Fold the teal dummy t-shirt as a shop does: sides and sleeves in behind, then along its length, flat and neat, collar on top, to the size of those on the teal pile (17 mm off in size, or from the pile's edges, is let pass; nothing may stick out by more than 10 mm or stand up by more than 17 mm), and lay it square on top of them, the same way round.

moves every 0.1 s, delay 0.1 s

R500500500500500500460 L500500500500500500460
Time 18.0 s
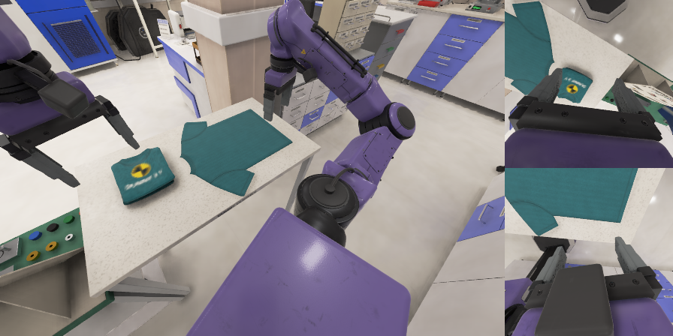C553 R521582370500600500559500581094e585568334 L436559296500600500441500419094e423521215 E447552

R498500499500499500460 L500501499500499500460
R495500497500497500460 L500502497500497500466
R491501495500494500481 L500504495500494500500
R487502493500491500500 L500506493500491500500
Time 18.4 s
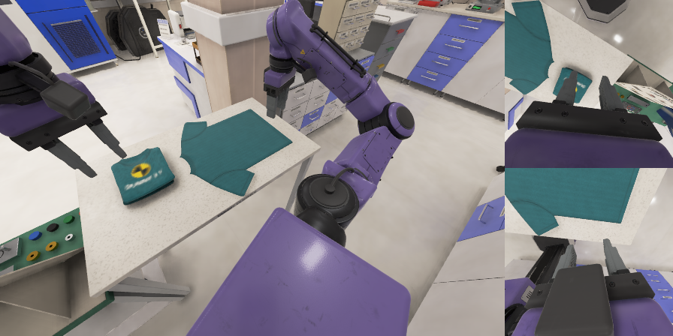C553 R520582370500600500557500582042e584568334 L436559295500600500443500418042e422521214 E447552

R483503491500488500500 L500509491500488500500
R480504490500485500500 L500511490500485500500
R476505488500483500500 L501513488500483500500
R473505486500480500500 L501514486500480500500
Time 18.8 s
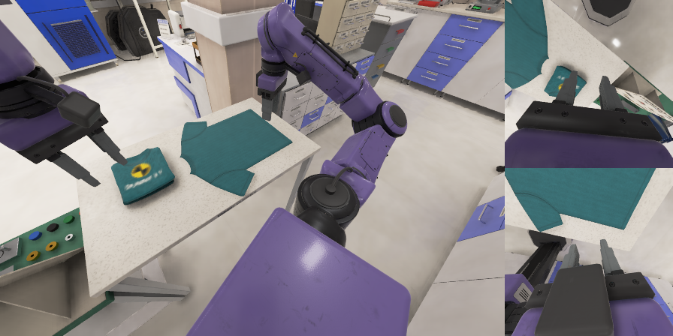C553 R514584366500600500542500591042e581569337 L437563292500600500458500409042e420522211 E447552

R470505484500479500500 L501515484500479500500
R470505484500478500500 L500515484500478500500
R469505484500478500500 L500516484500478500500
R469506484500478500500 L501516484500478499500
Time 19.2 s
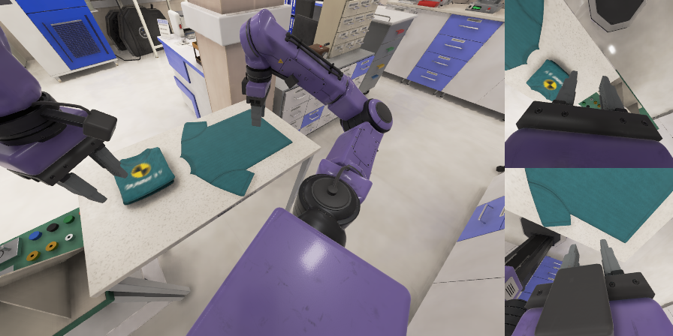C553 R503586361500600500518500598042e575570342 L437568287500600500482500402042e415523206 E447552

R469506484500478500500 L501516484500478499500
R469505483500478501500 L501516484500478500500
R469505483500478501500 L501516484500478500500
R469505483500477500500 L501516484500478500500
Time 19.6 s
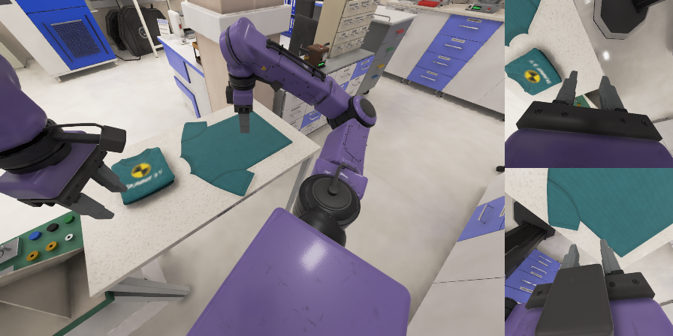C553 R494588356500600500495500600042e569571346 L437573282500600500505500400042e413524203 E447552

R469506484500477500500e476498510 L501516484500478500500
R469505484500478500500e475496510 L501516484500477500500
R469505484500478500500e476495509 L500516484500477500500
R469505484500478500500 L501516484500478500500
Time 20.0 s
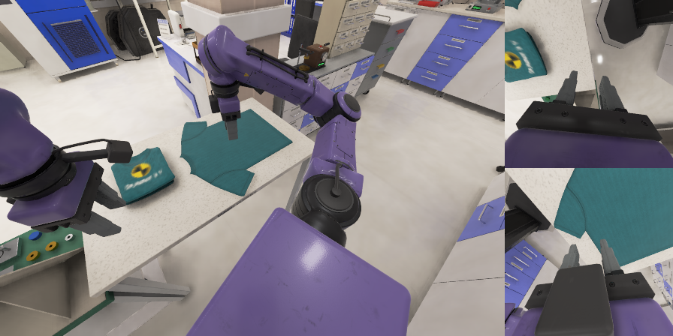C553 R482590350500600500466500594042e558570351 L438579276500600500535501406042e409526197 E447552

R469506484500478501500 L501516484500478500500
R469506484500478501500 L501516484499478499500
R469506484500478501500 L501516484499478499500
R469505484500478500500 L501516484500478500500
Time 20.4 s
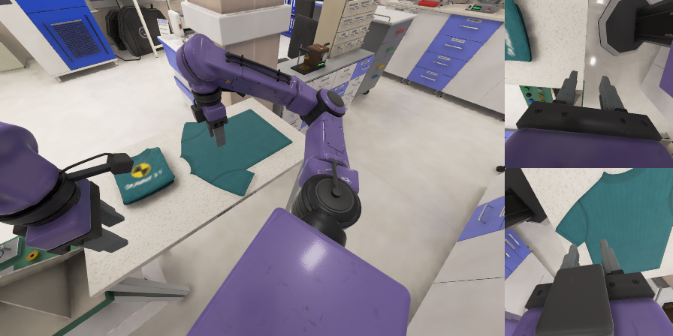C553 R473591345500600500445500583042e551570353 L438584271500600500555500417042e407528194 E447552

R469505484500478500500 L501516484500478500500
R470505484500478500500e469499503 L500515484500478500500
R471506485500479500500e473498502 L500515485500479500500
R474505486500481501500e476499501 L500514486500481500500
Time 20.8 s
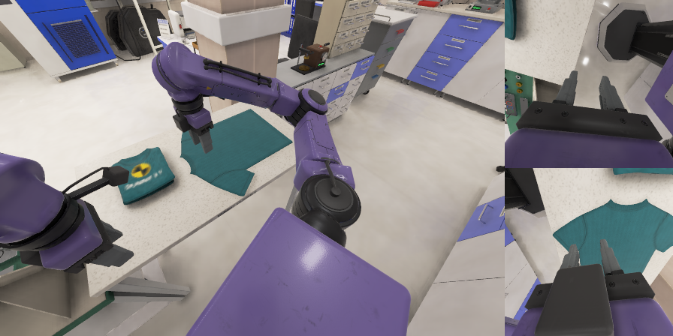C553 R463593340501600500425500566042e540570354 L438590266500600500575500434042e405529190 E447552

R477504488500483501500 L501512488500483500500
R480503490500486501500 L501510490500486500500
R484503492500489500500 L501508492500489500500
R488503494500491500500 L500506493500491500500
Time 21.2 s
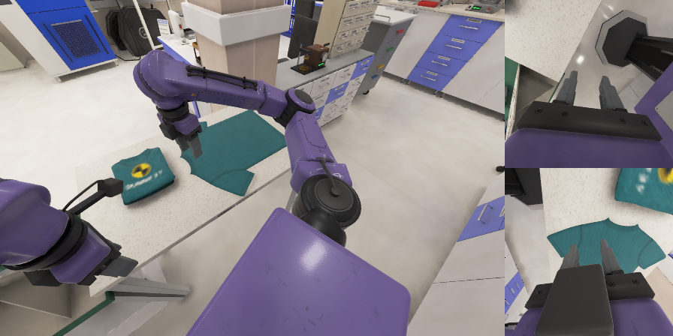C553 R454595335500600500413500549042e530570354 L438595262500600500587500451042e403531186 E447552

R492502496500494500500 L500504495500494500500
R496500498
hold
hold
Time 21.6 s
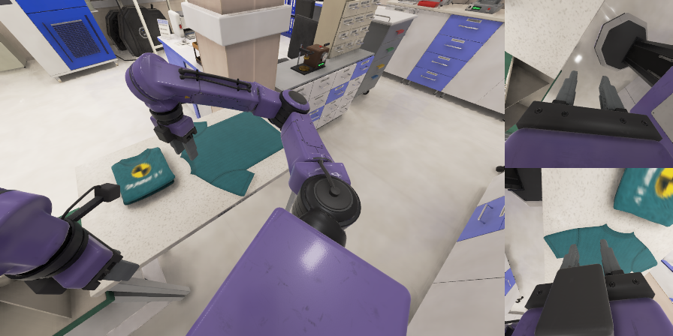C553 R452596334500600500410500544042e528571354 L438596261500600500590500456042e403532185 E447552

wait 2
B500500496
B501500490
B501500482
B501500475
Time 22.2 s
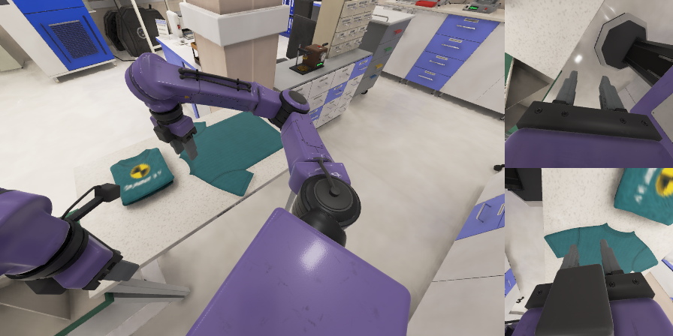C553 R452595334500600500410500544042e528571355 L438596261500600500590500456042e403532185 E447552

L501500501 B502500468
R501500500 B502500461
B502500455
B503500450
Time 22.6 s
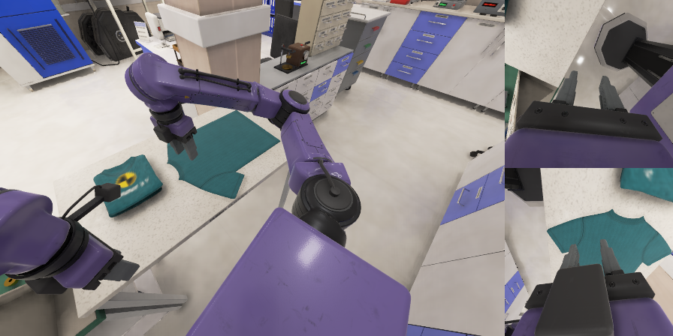C553 R452596334500600500410500544042e530571354 L438596261500600500590500456042e402532187 E447552

R501500500 B504500445
R501500501 B504500439
L500500501 B503500434
B504500429
